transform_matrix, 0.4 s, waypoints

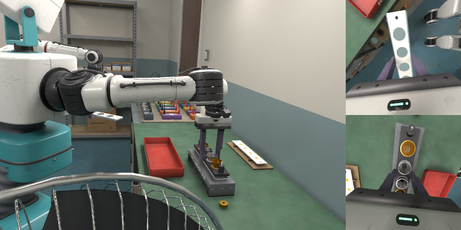R 472 -462 79, 0 0 -100, -60 80 0, 51. L 453 88 160, 0 0 -100, -100 0 0, 55. Base. Camera -419 -726 483, 87 42 -26, 45 -89 5
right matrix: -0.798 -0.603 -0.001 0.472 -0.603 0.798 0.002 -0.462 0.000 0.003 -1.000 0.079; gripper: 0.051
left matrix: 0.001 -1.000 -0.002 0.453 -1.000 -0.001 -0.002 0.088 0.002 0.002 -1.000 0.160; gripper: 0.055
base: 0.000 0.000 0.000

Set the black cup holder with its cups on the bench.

right matrix: -0.798 -0.603 0.000 0.469 -0.603 0.798 0.003 -0.468 -0.002 0.002 -1.000 0.145; gripper: 0.046
left matrix: 0.000 -1.000 -0.001 0.453 -1.000 0.000 -0.002 0.088 0.002 0.001 -1.000 0.161; gripper: 0.049
